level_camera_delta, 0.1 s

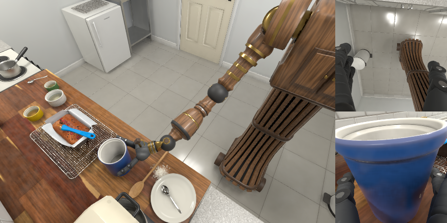R -236 750 334, -96 17 -23, -23 0 97, 126, tips 0 -75 145, 23 99 132, 0 74 147, -23 100 132. L 695 438 28, 0 100 0, -80 0 60, 126, tips 0 76 145, 23 -74 147, 0 -74 147, -23 -74 147. Camera 835, -1 78 63, 100 2 0

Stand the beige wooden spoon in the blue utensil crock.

R525496507t500499500i500504496m500500500r500502497 L500500500
